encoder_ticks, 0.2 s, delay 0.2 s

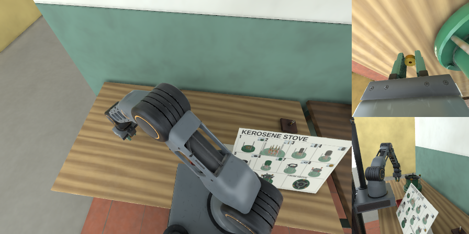R joints -62 52 88 0 41 -3, 303 451 112, 0 -1 -100, 90 -43 0, 23. Torso joints 587. Base. Head 9 58. Camera 8 178 820, 52 8 -85, 16 -99 0
1345,2643,3044,2046,2511,2016,23,587,0,0,2048,2152,2712

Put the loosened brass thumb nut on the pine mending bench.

1338,2776,2988,2046,2434,2046,0,587,0,0,2048,2153,2712
